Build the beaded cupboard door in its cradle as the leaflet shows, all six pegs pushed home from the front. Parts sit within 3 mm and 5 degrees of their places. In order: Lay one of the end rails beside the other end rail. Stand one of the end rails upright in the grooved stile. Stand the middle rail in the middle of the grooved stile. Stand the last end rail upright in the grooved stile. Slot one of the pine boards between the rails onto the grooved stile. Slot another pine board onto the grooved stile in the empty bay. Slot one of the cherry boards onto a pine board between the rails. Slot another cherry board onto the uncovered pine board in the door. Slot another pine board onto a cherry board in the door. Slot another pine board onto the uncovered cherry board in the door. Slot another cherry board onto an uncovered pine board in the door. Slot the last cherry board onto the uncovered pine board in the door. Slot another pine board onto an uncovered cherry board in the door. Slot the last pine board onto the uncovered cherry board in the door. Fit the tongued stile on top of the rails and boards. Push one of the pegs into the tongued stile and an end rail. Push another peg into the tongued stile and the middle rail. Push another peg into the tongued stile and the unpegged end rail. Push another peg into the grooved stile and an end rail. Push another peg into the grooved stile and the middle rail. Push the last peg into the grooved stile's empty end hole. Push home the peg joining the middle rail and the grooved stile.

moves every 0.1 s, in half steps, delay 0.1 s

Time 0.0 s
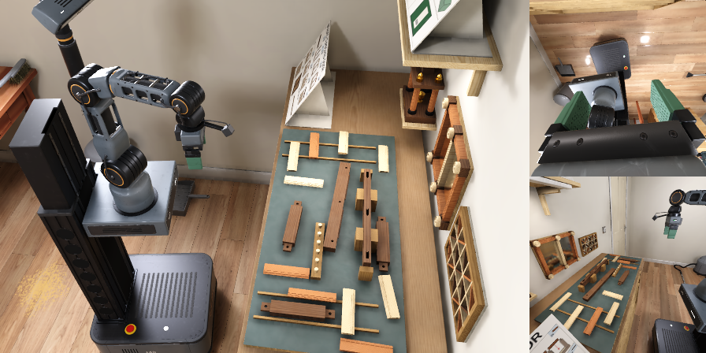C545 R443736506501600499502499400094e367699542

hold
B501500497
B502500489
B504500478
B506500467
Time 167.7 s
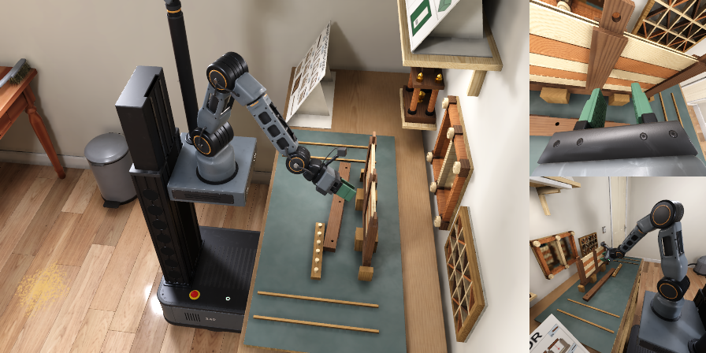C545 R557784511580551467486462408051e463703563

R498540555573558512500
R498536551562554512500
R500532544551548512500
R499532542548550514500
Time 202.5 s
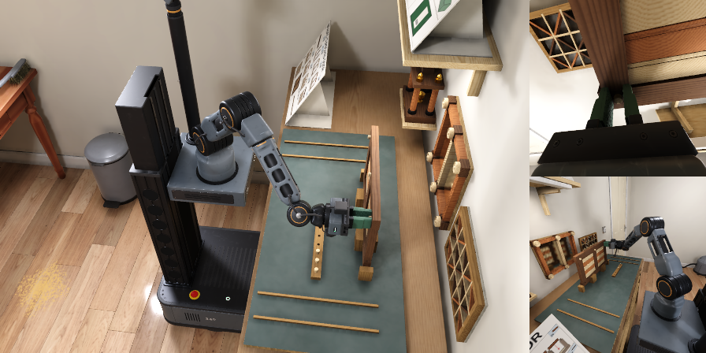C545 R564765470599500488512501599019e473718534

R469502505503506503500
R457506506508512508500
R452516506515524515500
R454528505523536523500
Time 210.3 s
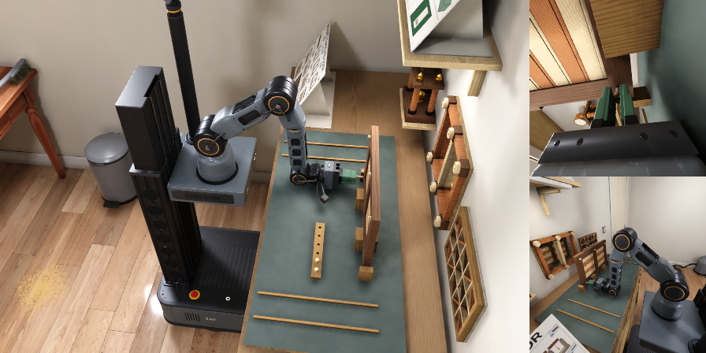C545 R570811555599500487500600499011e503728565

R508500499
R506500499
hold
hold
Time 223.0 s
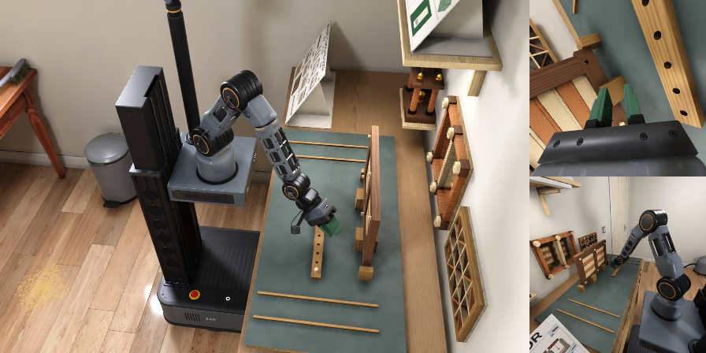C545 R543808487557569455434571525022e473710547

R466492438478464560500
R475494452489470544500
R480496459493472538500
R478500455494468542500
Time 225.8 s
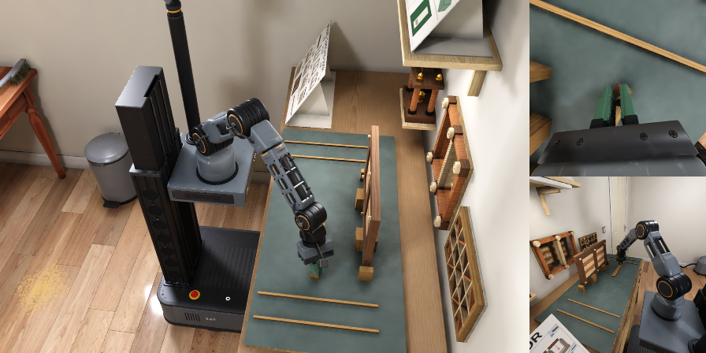C545 R530818461513594468408500461012e479723532

R500486500
R500468500502502499500
R503456501503504497500
R504456505509512490500
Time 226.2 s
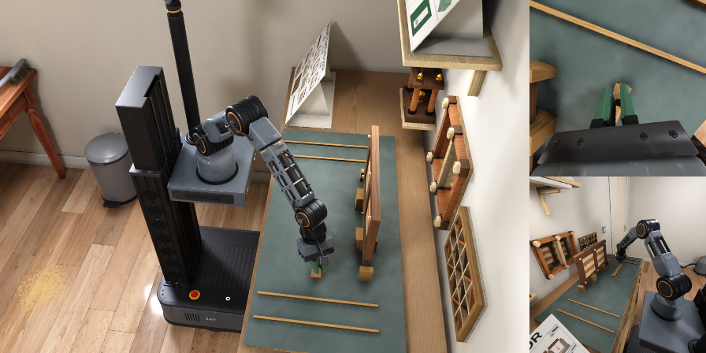C545 R530811461514594468407501463012e477720533

R508464509516522482500
R515480513526532475500
R520496515534538468500
R520508515538540466500
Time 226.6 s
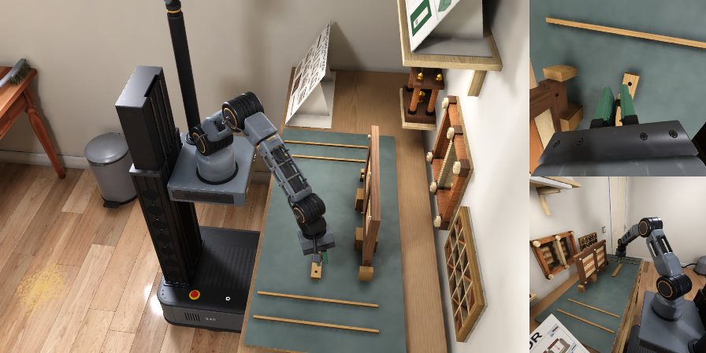C545 R533807464526595481404524487012e475719533

R520510515538542466500
R520510515540542467500
R520510515542542466500
R519510513542542466500
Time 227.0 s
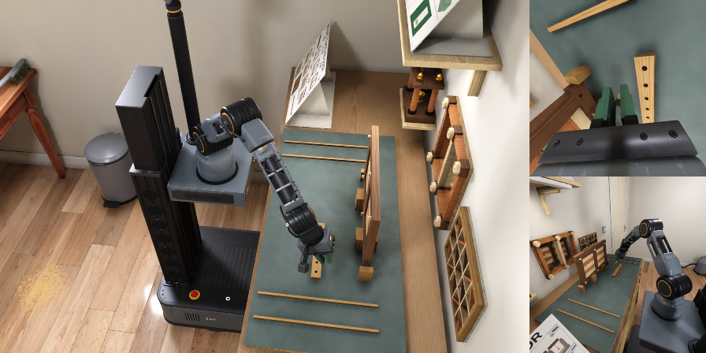C545 R537809467546589498415545528012e474722529

R519508513543542468500
R520508511543542468500
R520508511543540468500
R519508509543540468500
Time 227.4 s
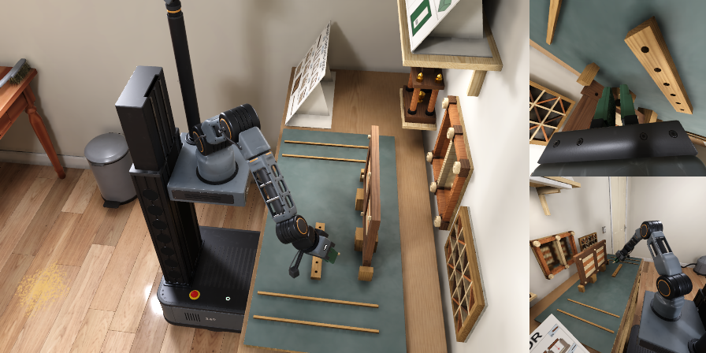C545 R541811470565576506438548563012e473724526

R518506507541542469500
R520506506542542471500
R520506506542540471500
R519506505540540472500
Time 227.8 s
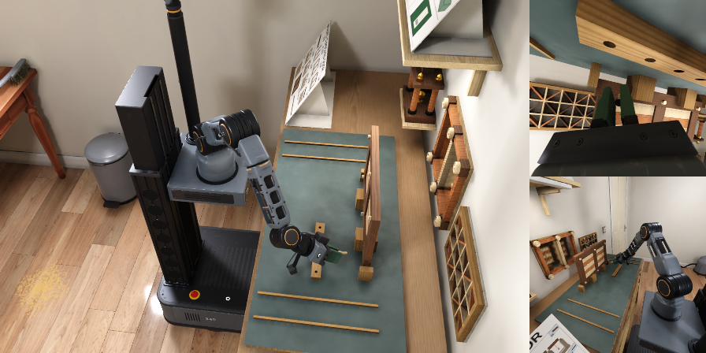C545 R546813472584554503477530593012e473727523

R521504502536540473500
R524506500533536475500
R525506498529532476500
R523506497520522485500
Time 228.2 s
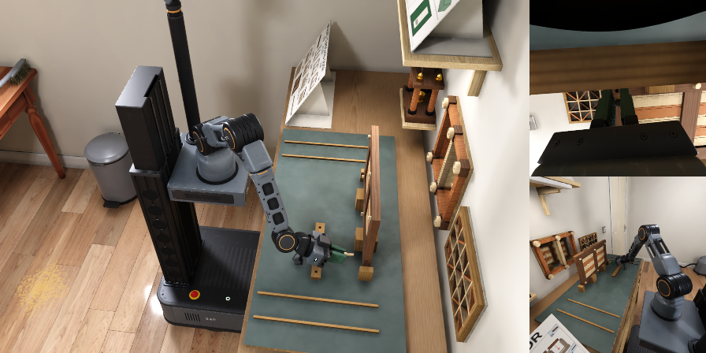C545 R551814472592537490508506600012e476730522

R519504498510512493500
R511500500503506497500
hold
R500500500
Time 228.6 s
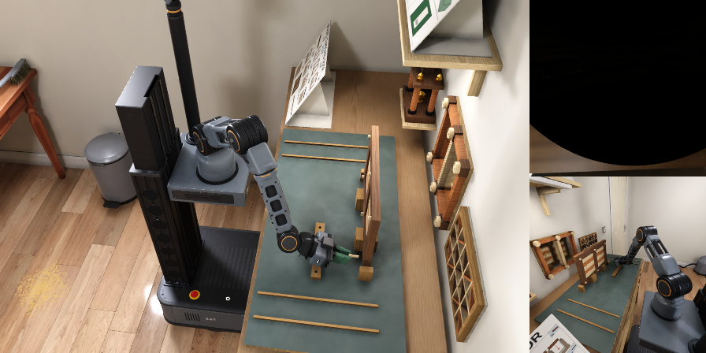C545 R553815472593535487514501599012e478731522

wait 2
R503500501
R508500499
R513500499501500502500
R516500497
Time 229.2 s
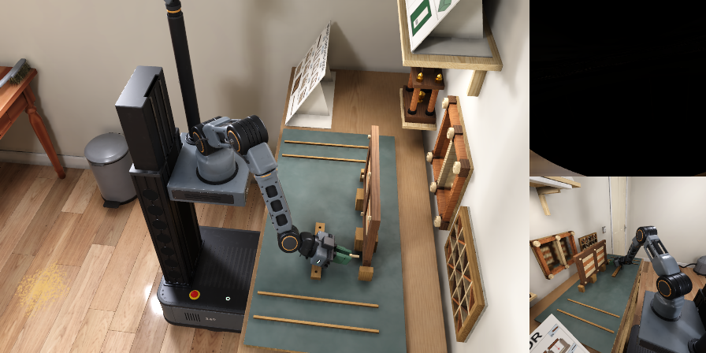C545 R555815471593535487514501599012e479731523

R514500498
R513500499
R510500498
R506500499
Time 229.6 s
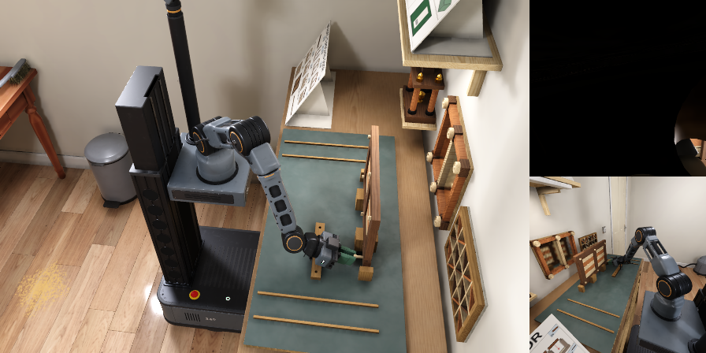C545 R557815471593535487514501599012e480732523

hold
hold
R504500498
R508500499
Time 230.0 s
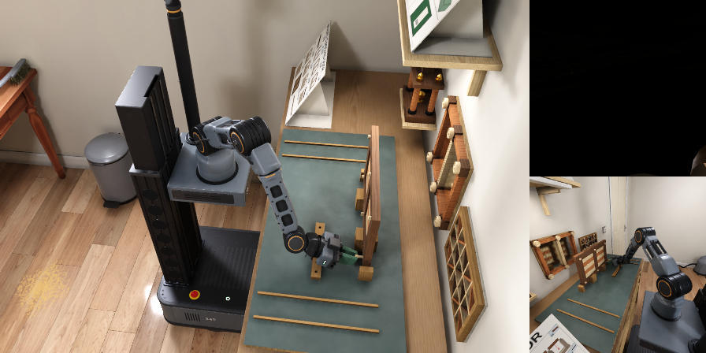C545 R558815471593535487514501599012e480733523

R514500498
R519500498
R519500498
R514500498
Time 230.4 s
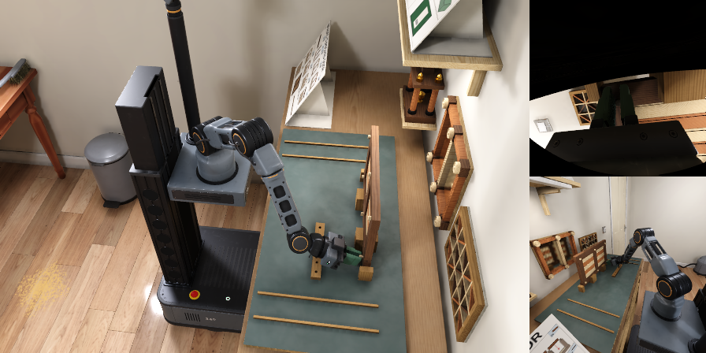C545 R562815470593535487514501599012e482734523

R510500498
R510500498500500500510
R510500498500502500508
hold
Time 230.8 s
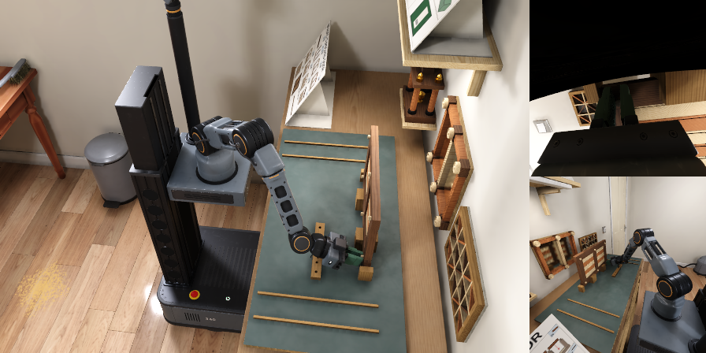C545 R562815470593535486514501599012e482734523

R510500498500500500500
hold
hold
hold
R504500500
